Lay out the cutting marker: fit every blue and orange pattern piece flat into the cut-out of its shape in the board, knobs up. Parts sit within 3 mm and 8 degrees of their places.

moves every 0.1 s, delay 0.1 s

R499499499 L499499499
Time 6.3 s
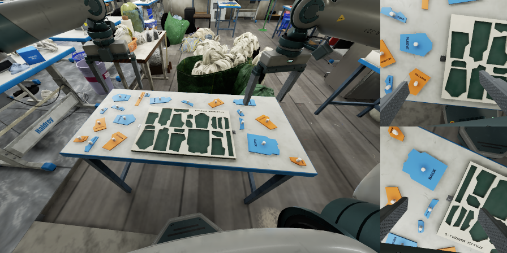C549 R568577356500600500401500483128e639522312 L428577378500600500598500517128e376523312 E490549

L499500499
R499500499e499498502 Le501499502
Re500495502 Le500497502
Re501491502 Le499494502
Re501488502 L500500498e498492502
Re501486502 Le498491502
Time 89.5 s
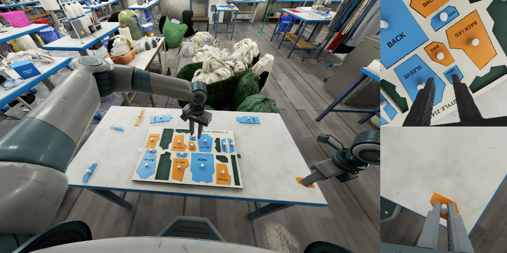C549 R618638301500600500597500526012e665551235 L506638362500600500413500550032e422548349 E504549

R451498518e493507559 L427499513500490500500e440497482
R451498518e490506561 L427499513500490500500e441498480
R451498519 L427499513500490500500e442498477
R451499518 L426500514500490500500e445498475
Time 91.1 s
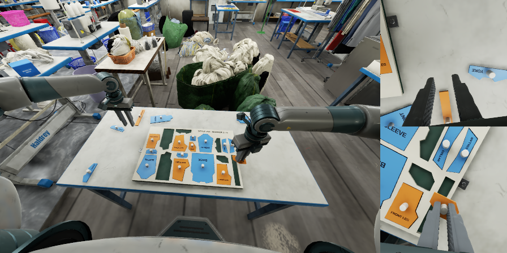C549 R554637327500600500597500526012e636559309 L409639382500600500400500505032e360547316 E504549

R466510513 L448503509500490500500
R474515510 L461507507500491501500
R483518507 L474509505501492501500
R490519503 L485510502501494501500
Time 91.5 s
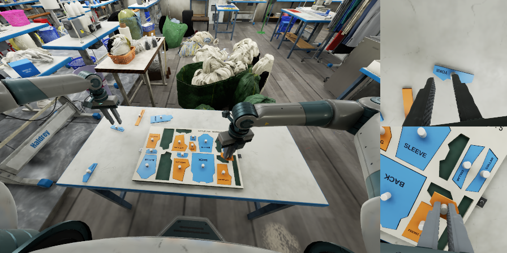C549 R542640332500600500597500526012e625562318 L391639385501600499400501494032e357547311 E504549

R496517501 L493510500
R499512499 L497508500
hold
hold
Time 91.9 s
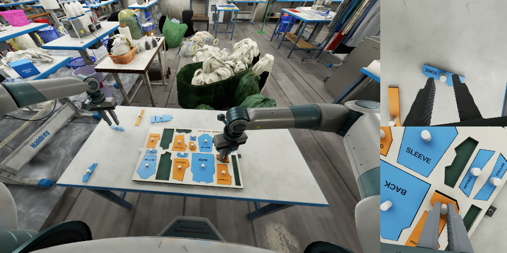C549 R539646333500600500597500526012e622566320 L386643386500600500401501488032e356549310 E504549

L501499499
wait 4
R502499499 L502498499
L503498499
hold
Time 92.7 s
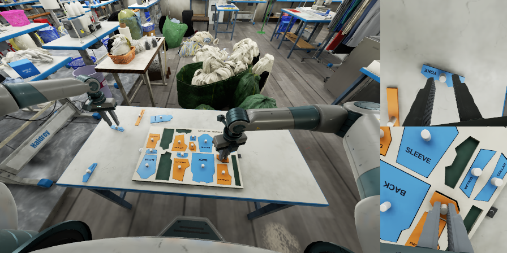C549 R539646333500600500597500526012e622566320 L386644386500600500401500488032e356549310 E504549

R502500499
hold
hold
R501499499
L501501499
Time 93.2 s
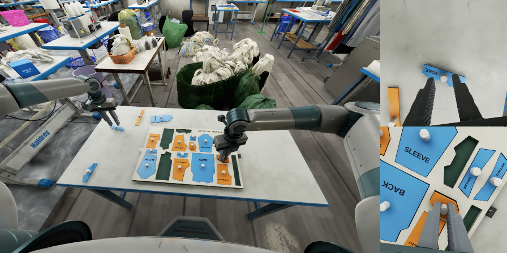C549 R540646333500600500597500526012e623566319 L387644386500600500401500488032e356549311 E504549

R501500499500501500500 L500507499
R501502499 L500513499
R501504499e498500501 L500516499
R500506499 L501516499
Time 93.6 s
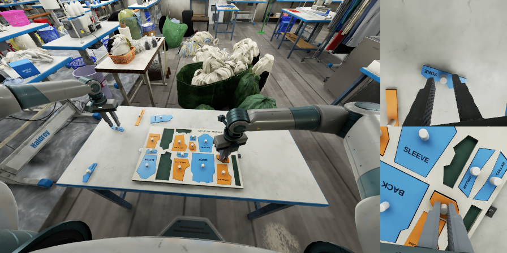C549 R540647333500600500597500525012e623567319 L387646386500600500401500488032e357550311 E504549

R500506500 L501512499
R501505499 L501508499
hold
hold
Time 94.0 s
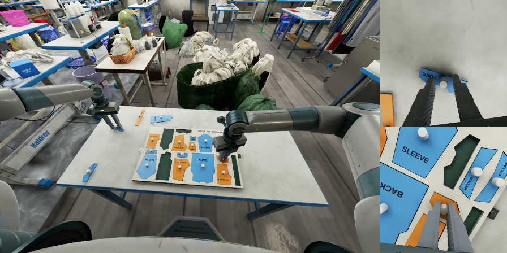C549 R540649333500600500597500525012e622567319 L387651386500600500401500488032e357553312 E504549

hold
hold
R501500499500500500512 L501498499500500500468
hold
hold
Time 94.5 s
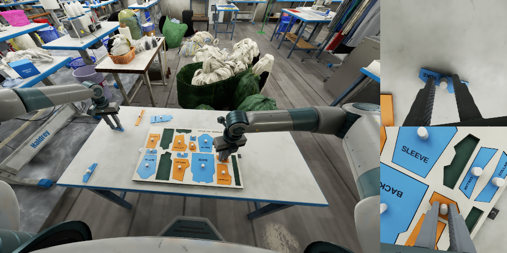C549 R540649333500600500597500525025e622567319 L387651386500600500401500488024e357553312 E504549

hold
R500495499 L501495499
R500486499 L501487499
R501477500500499500508 L502478499500498500500
R503472501500498500500 L505470498500495500500e500486501
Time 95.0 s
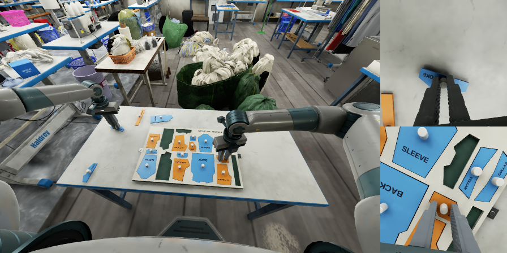C549 R540648333500600500597500525024e622567319 L387650386500600500401500488013e357552311 E504549

R505474504500496500500 L512467496500491500500
R508479509500493500500 L523470494500486500500
R513487515500491500500 L535478492499482501500
R518492522500490500500 L548486490499480500500
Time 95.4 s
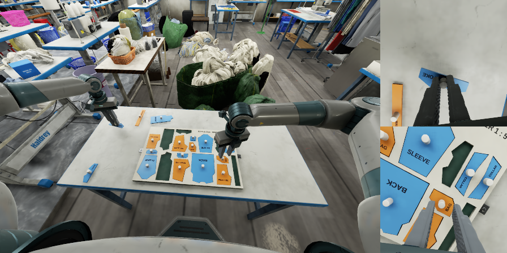C549 R541641335500600500596500529032e624562319 L390642386500600500402500480013e356549311 E504549

R522496527500490500500e506495495 L559491487499479500500e516494518
R524498529500490500500e511495492 L566495485500479500500e520495520
R525499530500490501500e510494493 L569497484500478500500e522496525
R525498531501490501500 L570498484500478500500e526497526
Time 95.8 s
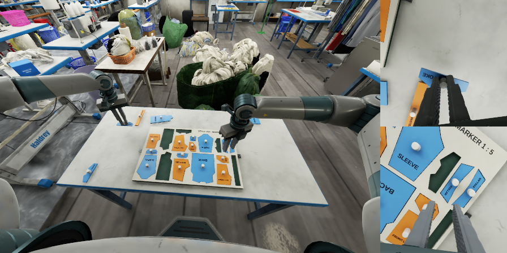C549 R547638343500600500592500540032e627559317 L407637382500600500409500458013e360546315 E504549

R526499532501490500500 L570498484500478500500e531498529
R526500532501490500500 L570499484500479499500e534499530
R526500532500490500500 L570499484500479499500
R525498532500490500500 L570499483500479499500
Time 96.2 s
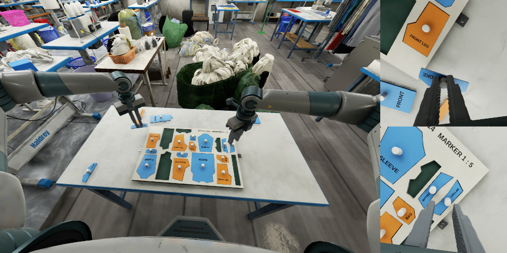C549 R555637353500600500587500550032e630556315 L430636378499600500422500437013e369543324 E504549

R525499532500490500500 L570499483499478499500
R525499532501490500500 L570499483499478500500
R525499532501490500500 L570499484500478500500e549502530
R525499532501490500500 L571499484500479500500e553501529
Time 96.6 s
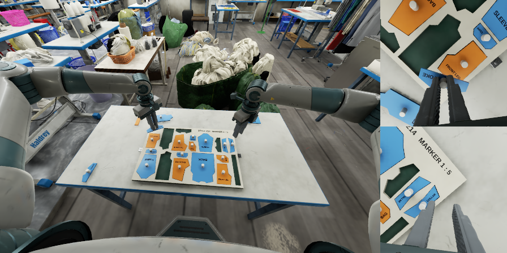C549 R563637364499600499580501560032e631556314 L453636372500600500440500420013e381544333 E504549

R525499532501490499500 L571499484500479499500e555502527
R525499531501490499500 L570500484500479499500e555502524
R525498532501490499500 L570499484500478499500
R525498532501490500500 L569499484500478500500
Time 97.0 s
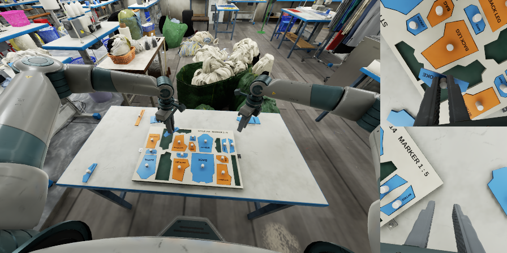C549 R571638375500600500573501568032e630556315 L476637368500600500461499408013e398545342 E504549

R525498531501490500500 L570499484500478500500
R525499531501490500500 L570499484500479500500
R524499531500490500500 L570499484500479499500e565505511
R524499532500490499500 L569499484501479499500e565505508
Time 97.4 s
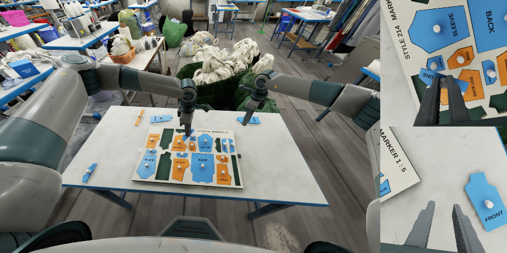C549 R580638385499600500565501576032e628556316 L499637363499600499485499401013e419546348 E504549

R524499531500490499500 L567499484501478499500e565505505
R522499530501490499500 L565501484500478499500e563507502
R521500527501490500500 L559505486500479499500
R517502523501490500500 L550509488500479499500
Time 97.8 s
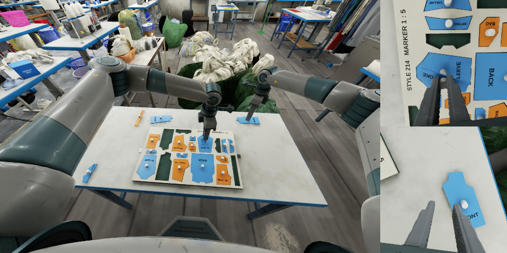C549 R588639396500600499555501583032e623557320 L521638358499600500509500400013e440548350 E504549

R513505517501490500500 L538514491501480500500
R508509512501492499500 L526518493501482500500
R505511507501494499500 L516519495500487500500
R502511503 L508516497
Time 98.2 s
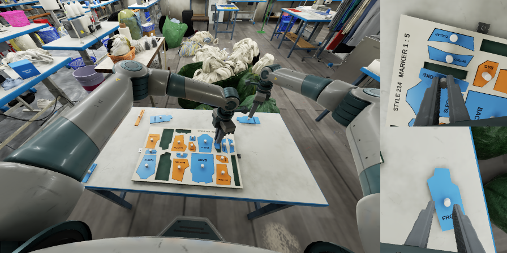C549 R592640403499600500546501589032e618558323 L535642355499600500532500405013e454551349 E504549

R500508500 L502511499500497499500
L500506499
R499501499
hold
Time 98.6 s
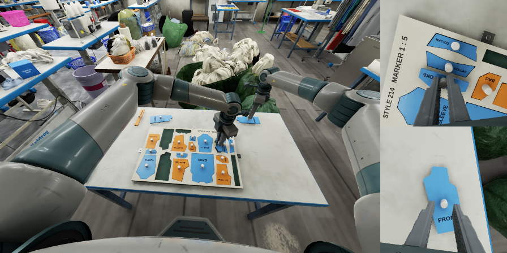C549 R593644404500600500543500590032e617560323 L538647354500600500538500407013e456555348 E504549

hold
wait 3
R498498499 L498499499
R497498499 L497499499
hold
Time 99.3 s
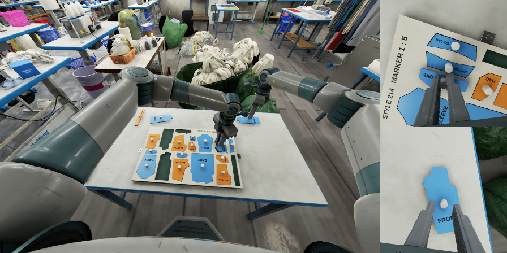C549 R593644404500600500543500590032e617560323 L538647354500600500538500407013e456555348 E504549

hold
hold
R499498498
hold
hold
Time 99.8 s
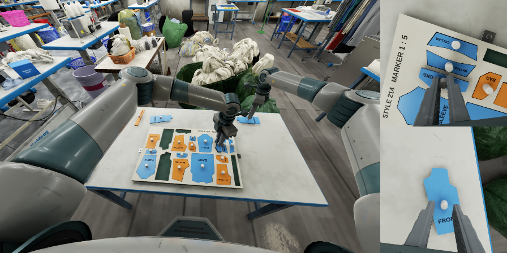C549 R593644404500600500543500590032e617560323 L537647354500600500538500407013e456555348 E504549

R499503499 L498500499
R499509500500499500500 L497501499
R500515499 L497503499
R500518499 L498504499
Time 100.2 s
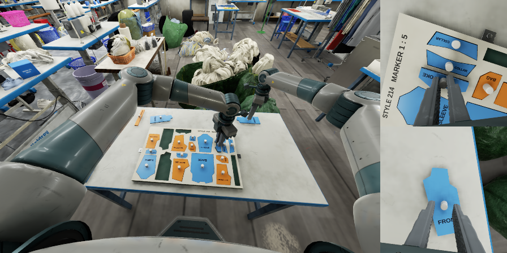C549 R593645404500600500543500590032e617560323 L537647354500600500538500407013e455555348 E504549

R500515499 L499505499
R499510499 L499505499
R499505499 L499504498
hold
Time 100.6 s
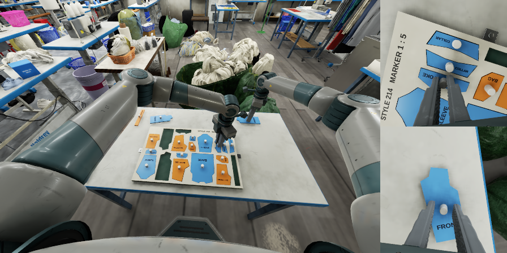C549 R593651404500600500542500591032e616563324 L537649354500600499538500407013e455557348 E504549

hold
L499500499
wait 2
R499499499500500500468 L499500499500500500511
hold
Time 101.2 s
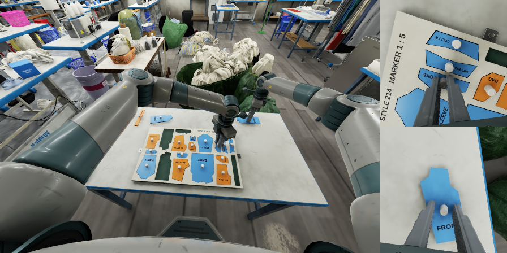C549 R593651404500600500542500591032e616564324 L537649354500600500538500407013e455557348 E504549

hold
hold
R499495498 L499495499
R499488498 L499487499
R498478498500501500500 L498478499501499500508e498485501
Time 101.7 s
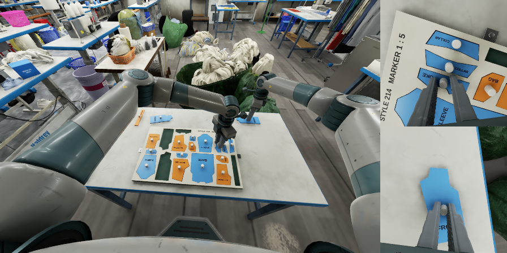C549 R593651404500600500542500591013e616564324 L537649354500600500538500407024e456557348 E504549

R496469497500504500500 L495472498e495481502
R491466494500507500500e503483500 L489472497e489481503
R483470489500511500500 L478478494e479485504
R473476483500514500500 L467484492e468488504
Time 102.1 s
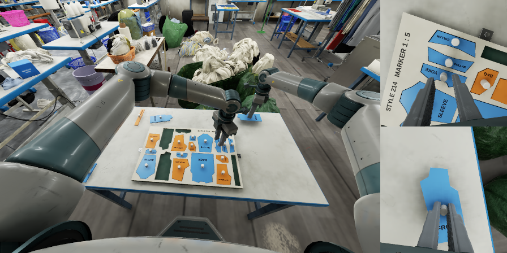C549 R592642403500600500546500589013e618559323 L536641354500600501539501408032e454550349 E504549

R463485476500516500500 L453492488e456493504
R455490471500517500500e502496499 L444495486e448494502
R450494468499517500500e499498501 L437498484e441494501
R446497466499517500500 L434499483e438496497
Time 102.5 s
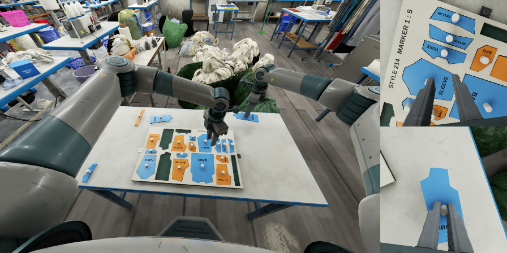C549 R582638397500600501560499580013e620556322 L523639351500600501539501408032e441548350 E504549

R445498465499517500500e494497504 L432499483e436496493
R445499465500517500500e491502506 L431499482e435496490
R445500464500517500500 L431500482e434498486
R446499464499517501500e485504510 L431499483e434496483
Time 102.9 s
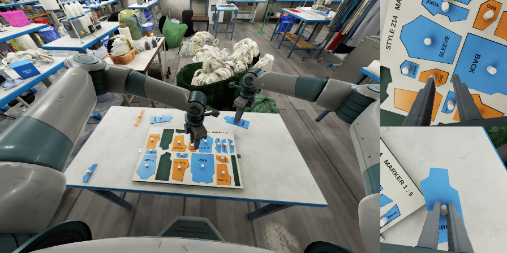C549 R567637388500600500573499569013e619555322 L504639347500600501539501408032e420546348 E504549

R445499464499517501500e481503512 L431499483e435496479
R445497465499517501500e480501512 L431499483
R445499464500517500500 L431500482
R445499465500517500500 L431500482
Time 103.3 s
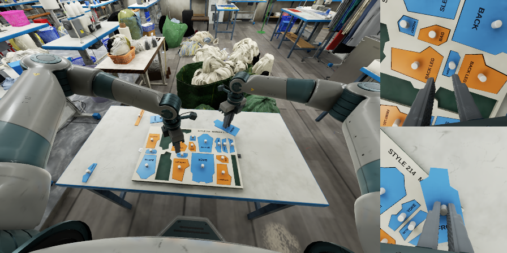C549 R547637375500600500586500551013e615555326 L479638341500600501539501408032e398544342 E504549

R446499465500517500500 L432499482
R446499465500517500500 L432499483
R446499465500517500500 L432499483
R446499465500517500500 L432499483e439499446
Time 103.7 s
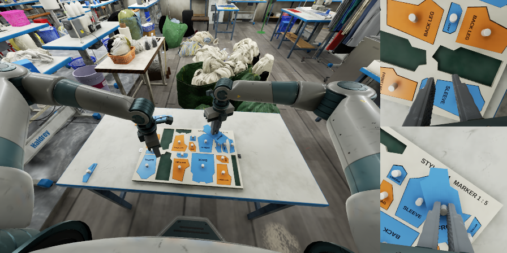C549 R529637364500600500594500534013e606557330 L456638335500600501539500408032e376544329 E504549

R446499465500517501500 L432499482e442500441
R446499465500517501500 L432499482e445500436
R447499464499517501500 L433499482e449503432
R447499465499517500500 L433499483e453506428
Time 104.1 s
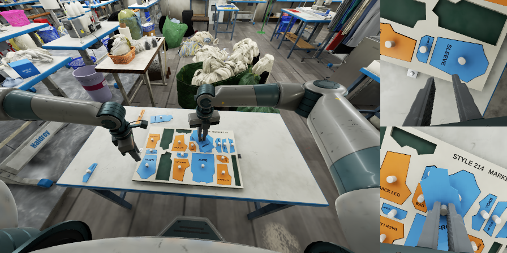C549 R512637353500600500599500515013e594559336 L434638330501600500539500408032e356544310 E504549

R447499465500517500500 L433499483e458506425
R447499465500517500500 L433499483
R447499465500517501500 L433500482
R448500465500517501500 L434499483
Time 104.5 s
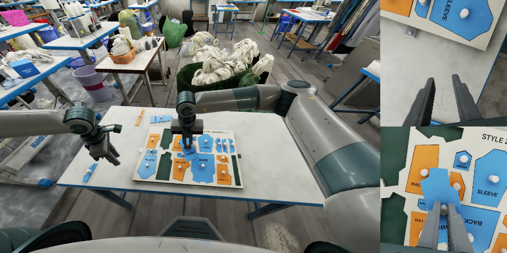C549 R494637342500600500600499496013e578561340 L412638325501600500539500408032e341546285 E504549

R450502466500517501500 L436499484
R454504469500517500500 L441500485
R461509474500517500500 L450503486
R469513480500516500500 L461506489
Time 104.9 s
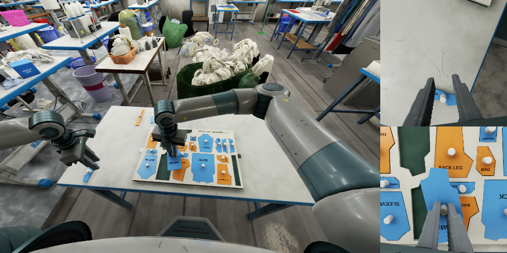C549 R477638331500600500597500476013e561565341 L391639320501600500539500408032e334551260 E504549

R479518485500514501500e476513497 L473509493
R487519490500511501500e484512497 L483511495
R494517495e491512497 L492511497
R498512497e496508498 L497508498
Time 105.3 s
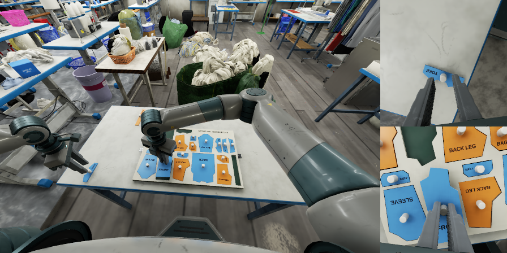C549 R469643326500600500592500461013e552569340 L380641318500600500539500408032e333552250 E504549

Re497505499 L500505499
hold
R501500499
hold
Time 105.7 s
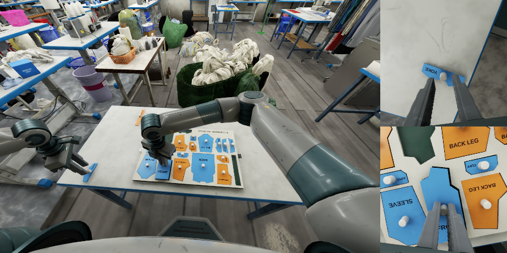C549 R468646325500600500591500458013e551571340 L379644317500600500539500408032e333553250 E504549

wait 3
R502499499 L502498499
R503499499
hold
L502499499
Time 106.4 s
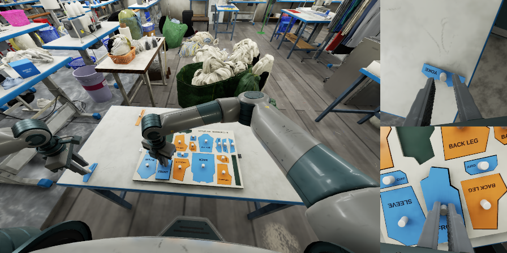C549 R468647326500600500591500458013e552571340 L379644317500600500539500408032e333553250 E504549

hold
hold
hold
R501500499501501499500 L501505500
R501501499 L501511500500501500500
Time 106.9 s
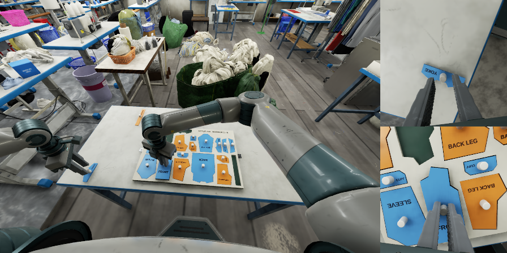C549 R468647326500600500591500458013e552571340 L379644317500600500539500408032e333552250 E504549

R501503499 L501516500
R501505500 L501517500
R501506499 L501514499
R501505499 L501509499
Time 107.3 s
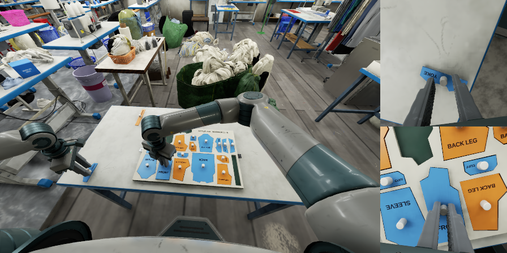C549 R469648326501600500591499458013e551571340 L379649318500600500538500407032e333552252 E504549

R501503499
L501501499
L501500499
hold
hold
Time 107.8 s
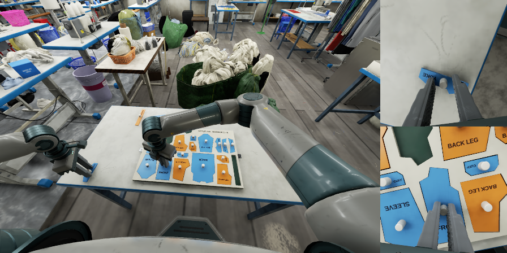C549 R468649326500600500591500458013e551572339 L379651318500600500538500407032e333552253 E504549

hold
R500501499500500500511 L501499499500500500468
hold
hold
R501499499
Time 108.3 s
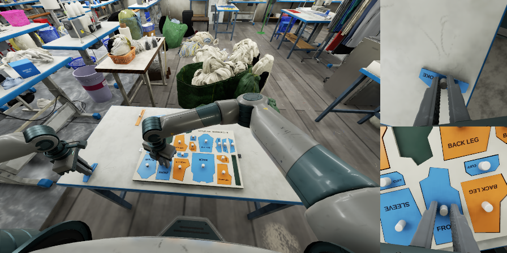C549 R468649326500600500591500458024e551573339 L379651318500600500538500407013e333552253 E504549

R501494499 L500494499
R501487499 L500486499
R503476499500500500508 L502477500500498500500
R506467498 L505469501500495500500
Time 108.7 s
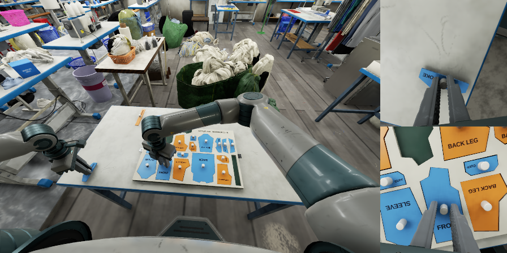C549 R468647326500600500591500458024e551572339 L379649318500600500538500407013e333552252 E504549

R514461498500500500532 L511468505500491500500
R524460497 L519472510500486500500
R538464497500500500535 L530479515500483500500
R550472496 L540486521500481500500
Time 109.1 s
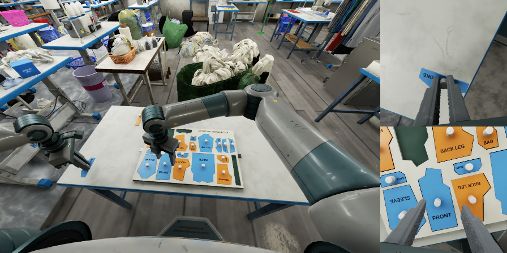C549 R472637325500600500591500457064e555565341 L382641319500600500546500411013e333552253 E504549

R560480495500500500535 L547492525500481500500e511489562
R567488495 L552496528500480500500
R570493494 L555498529500480500500e522486572
R572497494 L556498529500480500500e526487572
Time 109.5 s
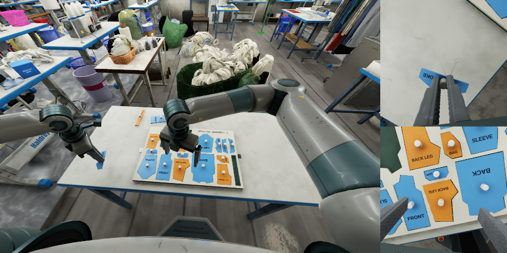C549 R492630324500600501591501458128e573561341 L398638328500600500566500425013e336549270 E504549

R572498493 L556498530500480499500
R572499493 L556498530500480499500
R571498494 L556499530500481500500
R572499494e571493466 L556499529500481500500
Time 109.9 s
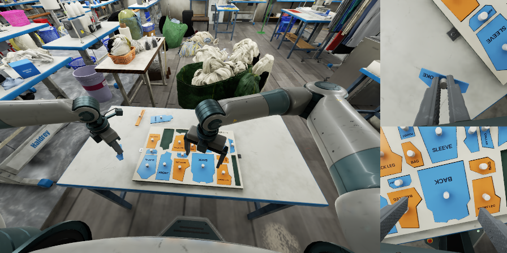C549 R515629322500600501591501458128e596560335 L416637338500600500581500442013e345545293 E504549

R572499494 L557499529501480500500e542496558
R572499493 L556499530501480499500e545497554
R571499493 L556499530501480499500e547496551
R572500493 L556499530500480499500e549499548
